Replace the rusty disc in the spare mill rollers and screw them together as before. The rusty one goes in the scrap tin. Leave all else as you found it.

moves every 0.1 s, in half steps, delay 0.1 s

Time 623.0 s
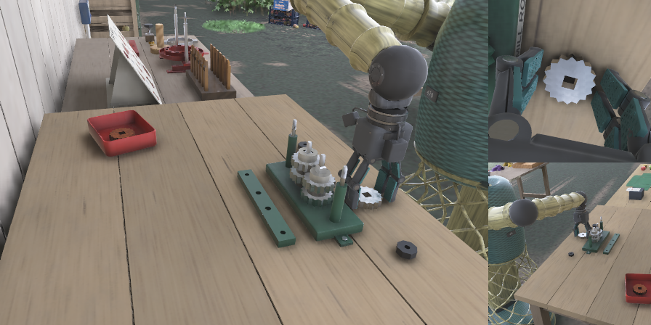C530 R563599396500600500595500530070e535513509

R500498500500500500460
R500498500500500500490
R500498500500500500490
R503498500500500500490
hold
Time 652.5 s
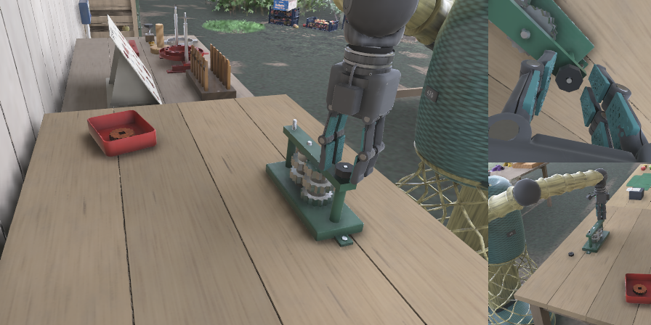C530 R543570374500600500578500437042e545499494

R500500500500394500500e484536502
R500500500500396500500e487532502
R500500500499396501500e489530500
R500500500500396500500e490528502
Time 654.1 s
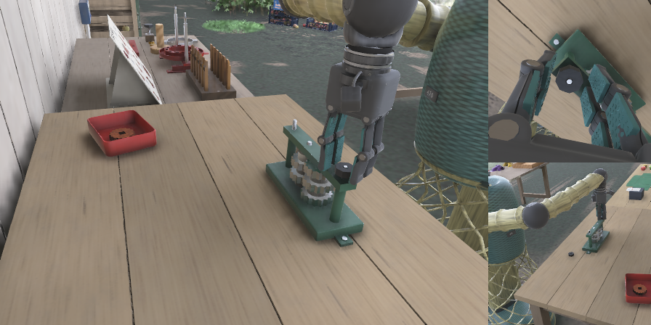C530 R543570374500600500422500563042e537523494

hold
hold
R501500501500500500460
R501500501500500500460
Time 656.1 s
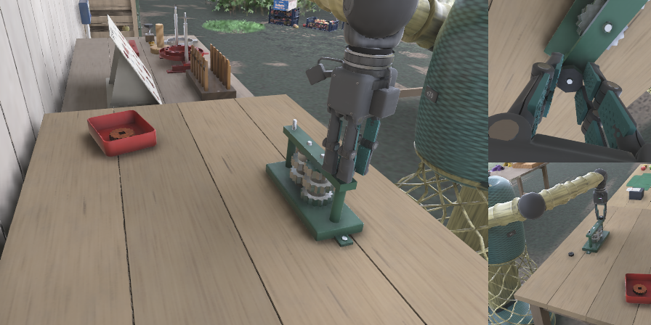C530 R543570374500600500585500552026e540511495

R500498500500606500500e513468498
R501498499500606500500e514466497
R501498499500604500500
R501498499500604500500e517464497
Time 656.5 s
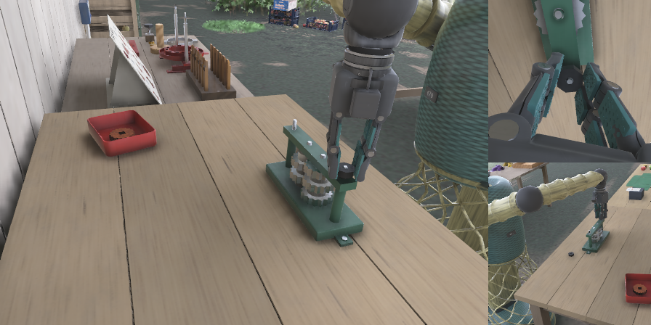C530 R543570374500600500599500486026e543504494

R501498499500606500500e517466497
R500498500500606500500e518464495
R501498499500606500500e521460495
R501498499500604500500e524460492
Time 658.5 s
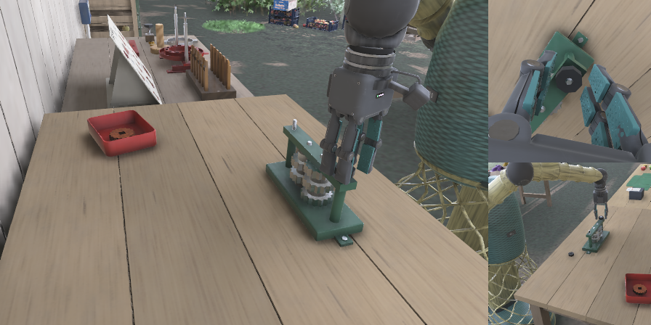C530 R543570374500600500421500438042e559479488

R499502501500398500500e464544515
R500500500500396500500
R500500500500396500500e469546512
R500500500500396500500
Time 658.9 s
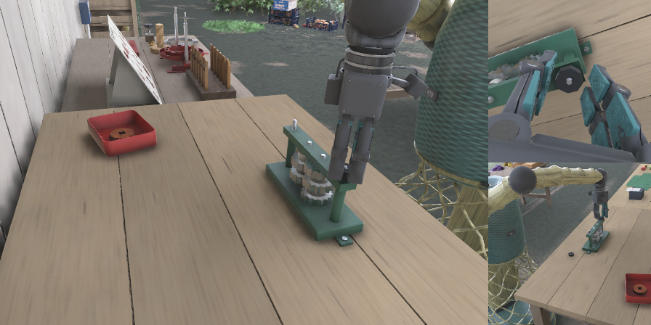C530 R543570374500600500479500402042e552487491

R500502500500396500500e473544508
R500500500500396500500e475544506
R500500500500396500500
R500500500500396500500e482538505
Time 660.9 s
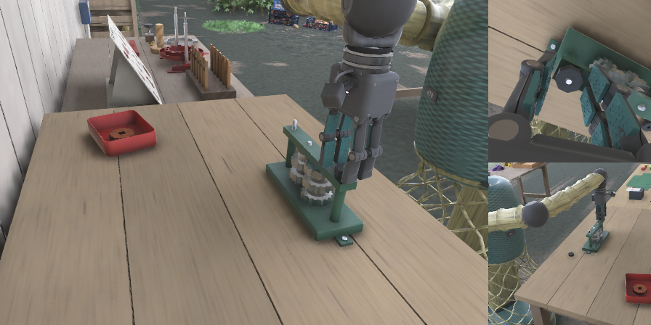C530 R542570374500600500454500589042e537522494

R500500500500394500500e497518497
R500500500500402500500e497516500
R500500500500440500500
R500500500500478500500
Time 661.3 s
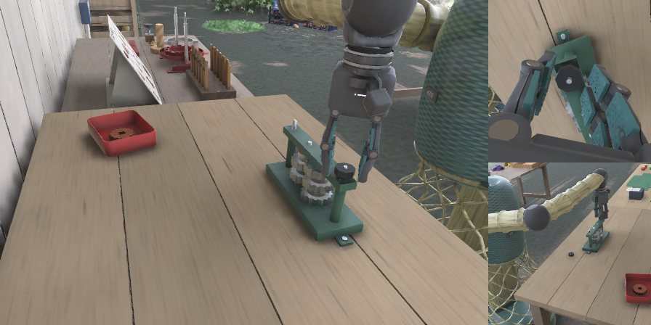C530 R543570374500600500403500523042e536526494

hold
hold
R500500500500502500460
R500500500500502500460
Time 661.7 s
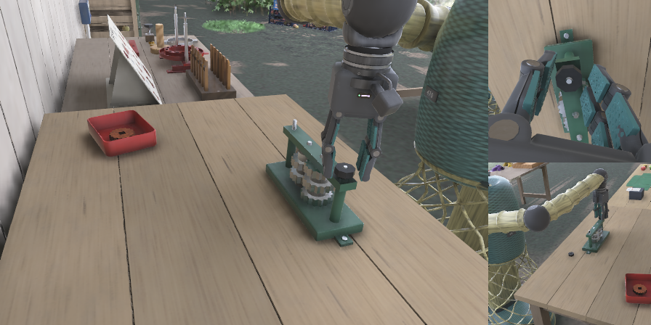C530 R543570374500600500401500513042e536526494

R500500500500500500460
R500500500500500503472
R500500500500508500500
R500500500500544500500e500498503
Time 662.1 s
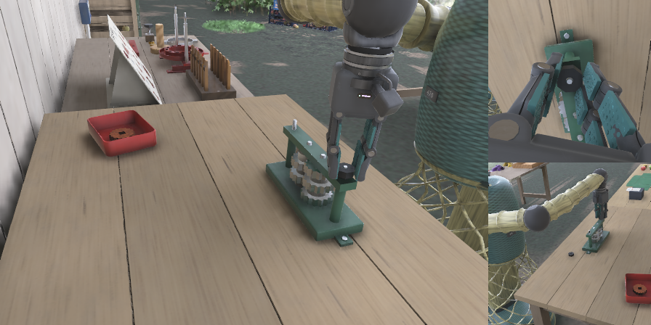C530 R543570374500600500401500513027e536526494

R500500500500582500500
R500498500500600500500e503484503
R500498500500604500500e503484500
R500498500500606500500e503482503
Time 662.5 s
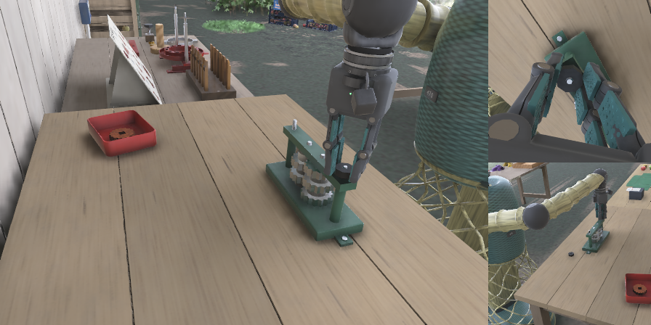C530 R543570374500600500420500560027e537524494

R500498500500606500500e504478501
R500498500500604500500e504480501
R500498500500604500500e506478500
R500498500500604500500e506476500
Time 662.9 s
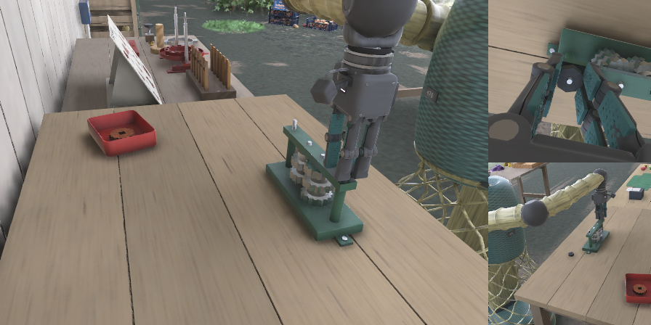C530 R543570374500600500477500597027e538520494

R500498500500606500500e507474498
R500498500500606500500e507474498
R501498499500604500500e508474497
R501498499500604500500e510470498
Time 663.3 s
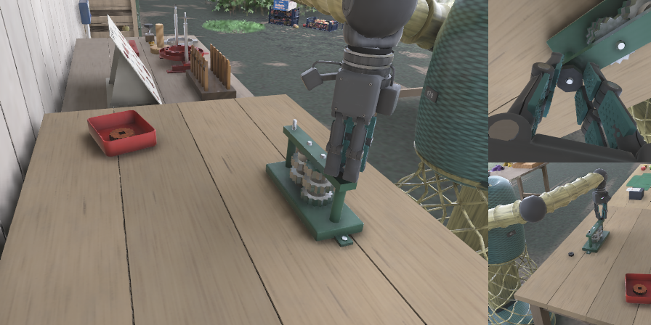C530 R543570374500600500560500580027e539515495

R501498499500604500500e510470498
R501498499500606500500e511470497
R501498499500606500500e513468498
R501498499500604500500e514466497
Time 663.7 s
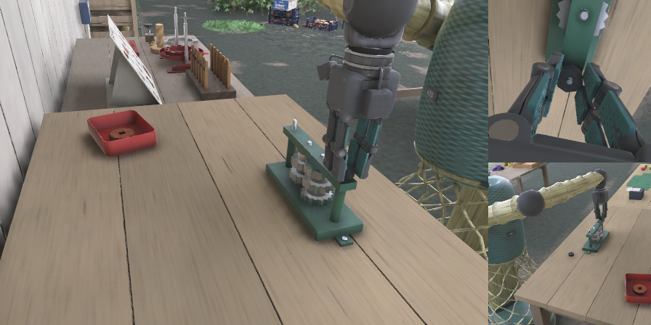C530 R543570374500600500599500514027e541508495

R501498499500604500500e514466497
R501498499500604500500
R501498499500604500500e517464497
R501498499500606500500
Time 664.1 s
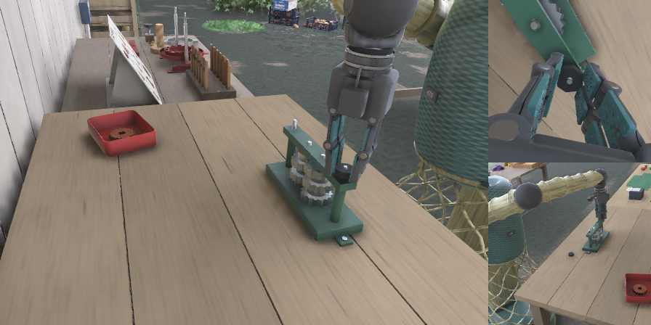C530 R543570374500600500580500440027e544500494

R501498499500606500500e520464494
R501498499500604500500
R501498499500604500500e525460494
R501498499500604500500e527460492
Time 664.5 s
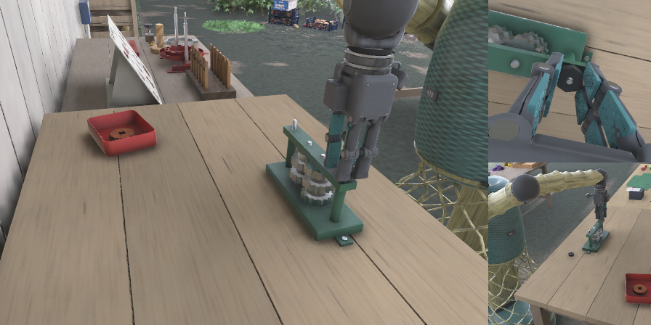C530 R543570374500600500514500401026e549492492

R501498499500604500500e528460491
R501498499500604500500e532458489
R501498499500598500500e534458488
R501498499501562501500
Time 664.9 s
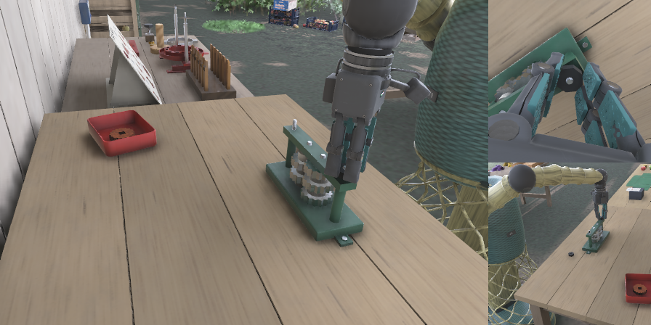C530 R542570374500600500440500420026e555484490

R501498499501522501500
hold
hold
R501498499500498500515
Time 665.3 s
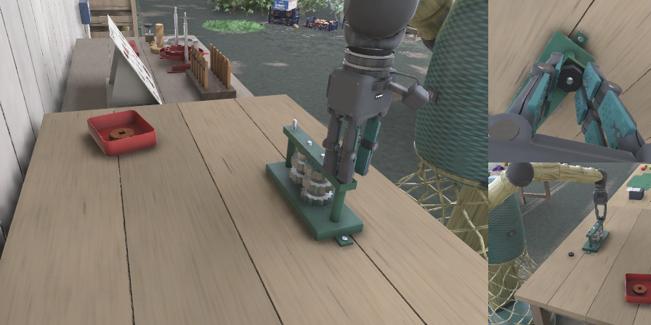C530 R542570374500600501420500440026e558480489

hold
R500498500
R499498501500500500500
R499500501500478500500e487512507
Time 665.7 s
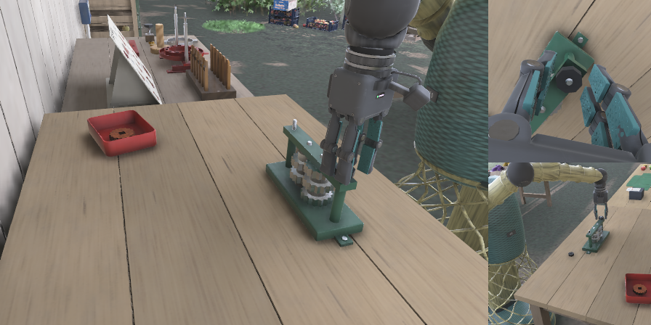C530 R543570374500600500421500439042e558480489

R501500501500434500500e474530513
R500500500500404500500e466542515
R500500500500396500500
R500500500500396500500e471542511
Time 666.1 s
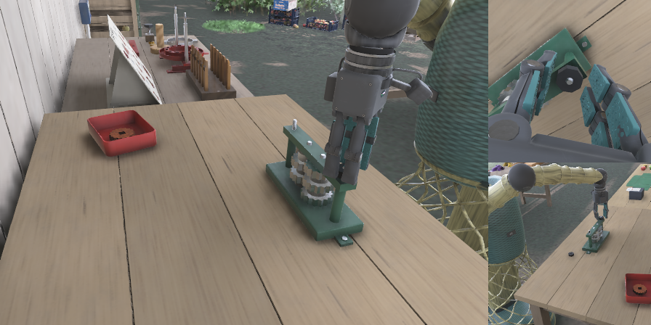C530 R543570374500600500452500412042e553485491

R500500500500396500500e471546511
R499500501500396500500e473544508
R500500500500396500500
R501500499500396500500e480538503
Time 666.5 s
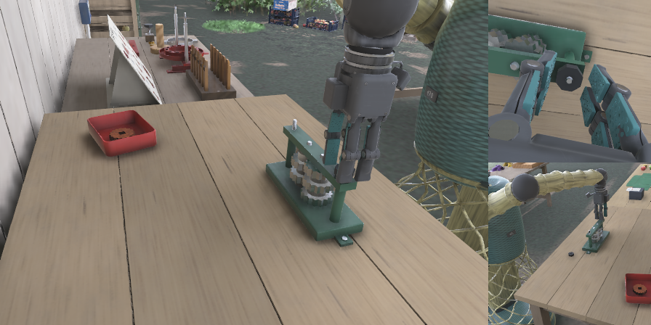C530 R542570374500600500528500404042e547495493

R500500500500396500500e480540503
R499502501500396500500e482540505
R500500500500396500500e484536502
R501500499500396500500e486534500
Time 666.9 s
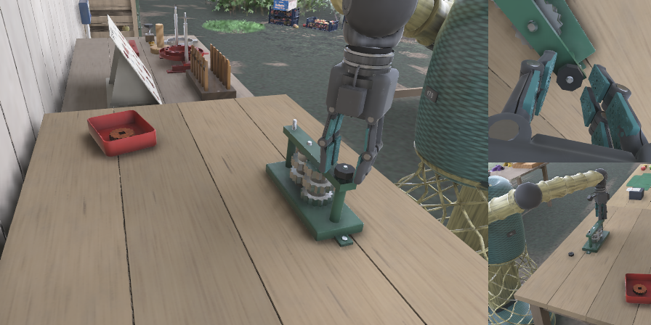C530 R542570374500600500587500452042e543503494

R500500500500396500500e487532502
R499500501500396500500e489530500
R500500500500394500500e490530499
R500500500500394503500e492528500
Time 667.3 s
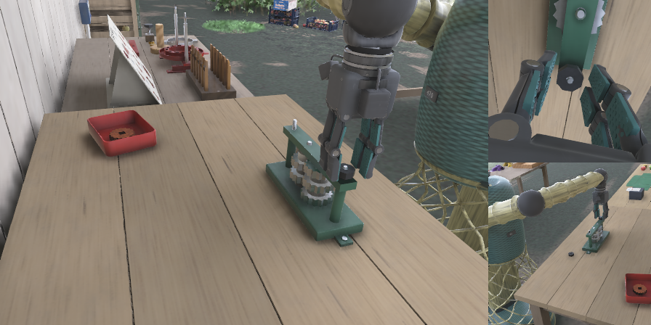C530 R543570374500600500596500527042e540510495

R501500499500396500500e493528499
R500498500500396500500e493526499
R501500501500396500500e493524499
R500502500500396500500e494522500
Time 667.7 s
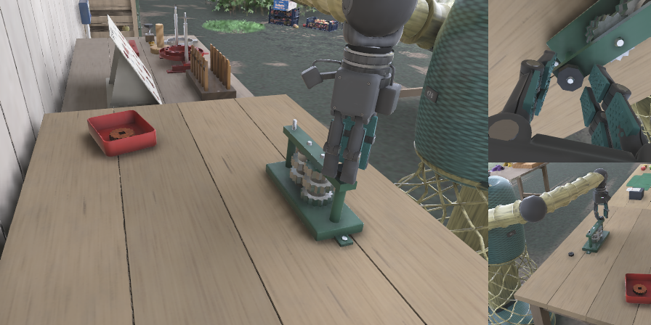C530 R543570374500600500548500588042e539516494

R500500500500396500500e494522500
R500500500500396500500e496520499
R500500500500396500500e496520499
R500500500500394500500e496522499
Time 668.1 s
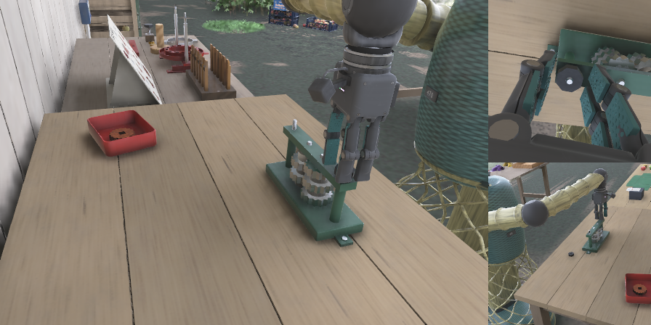C530 R542570374500600500473500596042e537521494

R500500500500394500500e497518497
R500500500500396500500e497518497
R501498501500396500500e497518497
R500500500499418501500
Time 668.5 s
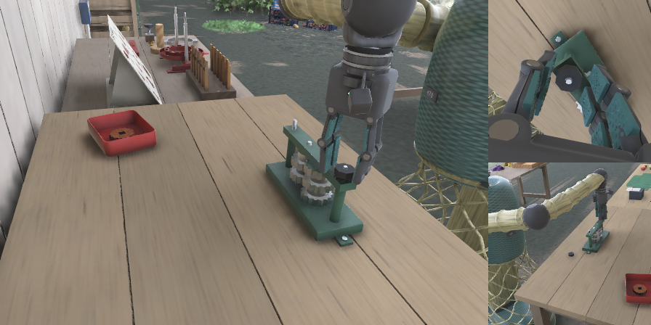C530 R542570374500600500412500548042e537525494

R500500500499460501500
hold
hold
hold
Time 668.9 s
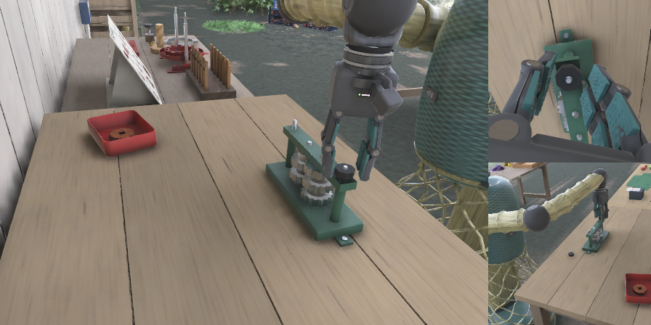C530 R543570374500600500401500513042e536526494

R500500500500500500460
R501500499500500500460
R501500499500500500460
R500500500500500500470
hold
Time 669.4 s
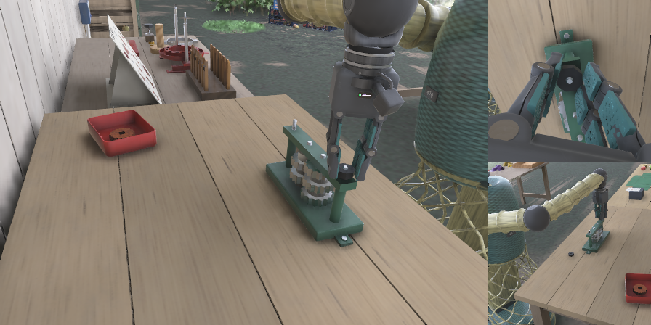C530 R543570374500600500401500513027e536526494

hold
R500500500500524500500e500502497
R500500500500566500500e501494499
R500500500500594500500e503486500
R500500500500604500500e503484500
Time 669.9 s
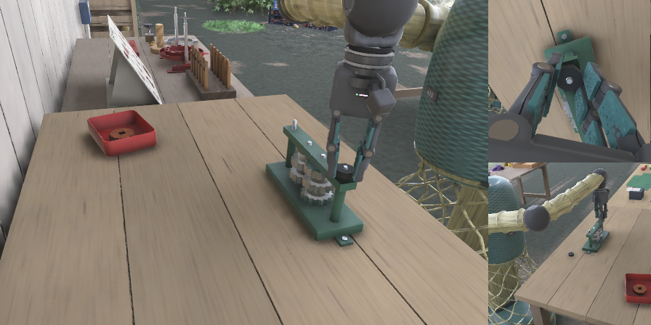C530 R543570374500600500406500535027e536526494

R500500500500606500500
R500500500500604500500e504480501
R500500500500604500500e503486503
R500500500500604500500e503486503
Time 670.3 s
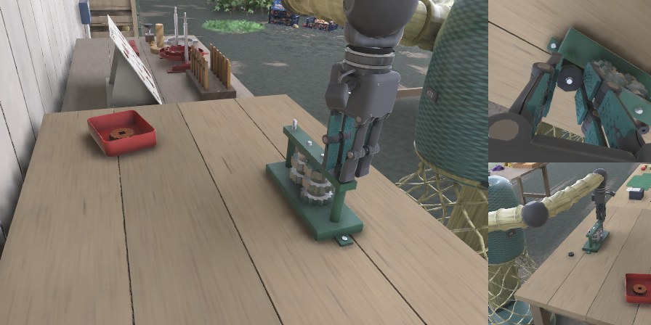C530 R543570374500600500458500591027e537521494

R500500500500606500500
R500500500500606500500e506476503
R500500500500604500500
R500500500500604500500e507476501
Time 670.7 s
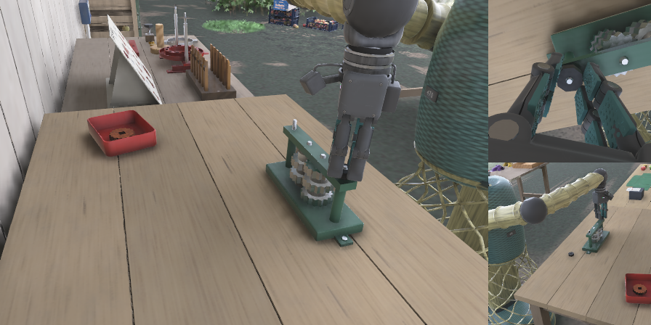C530 R543570374500600500535500594027e538517494

R501500499500604500500e507478501
R501500499500604500500e508474500
R501500499500606500500e508472500
R501500499500606500500e510470498
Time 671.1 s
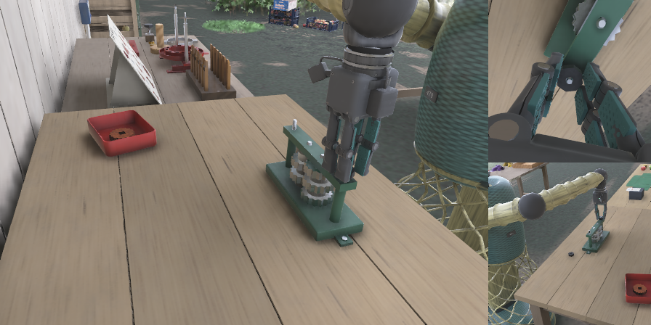C530 R543570374500600500591500542027e540511495

R501500499500604500500e513468498
R501498499500604500500e514468497
R501498499500604500500e514468497
R501498499500604500500e515464495
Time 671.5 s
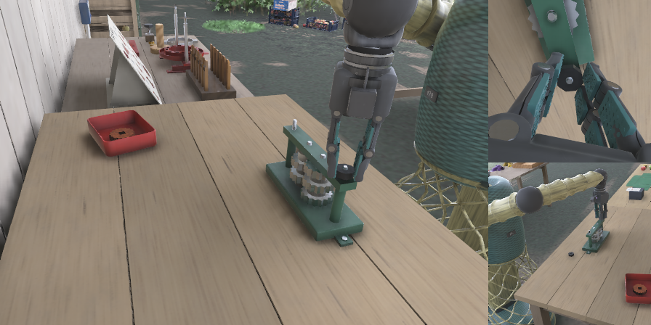C530 R543570374500600500594500466027e542505494

R501498499500606500500e517464494
R501498499500606500500
R501498499500604500500e522460494
R501498499500604500500e521464492
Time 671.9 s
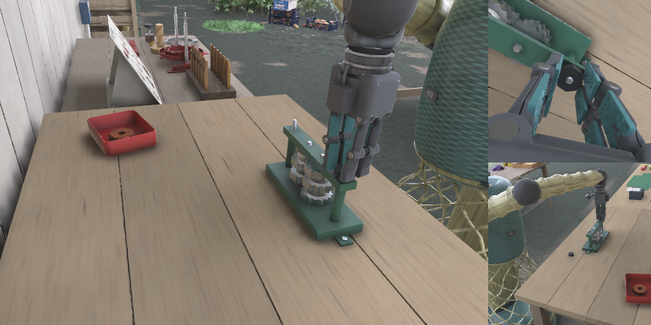C530 R543570374500600500542500409027e546496493

R501498499500604500500e524462489
R501498499500604500500e527458489
R501498499500604500500e531458488
R501498499501606501500e534456485
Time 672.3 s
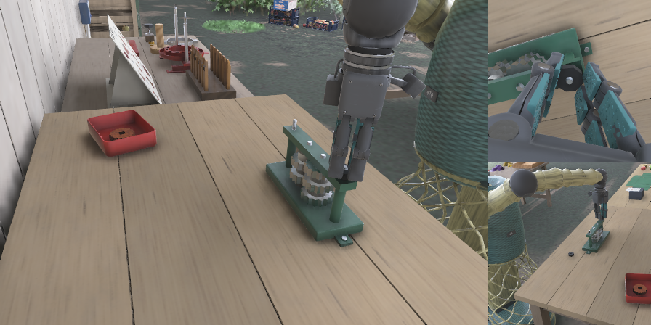C530 R543570374500600500466500406027e551488492

R501498499501582501500
R501498499500542500500
hold
hold
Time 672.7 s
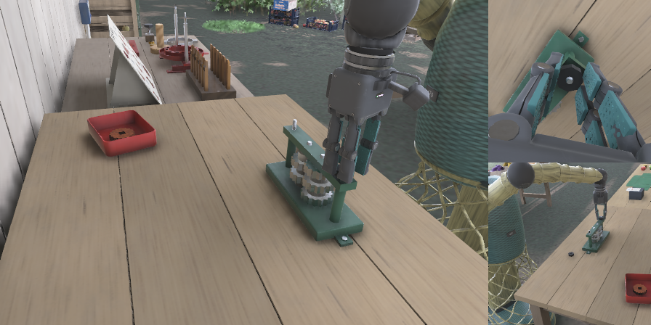C530 R542570374500600501422500438027e556481489

R501498499500504500515
hold
hold
hold
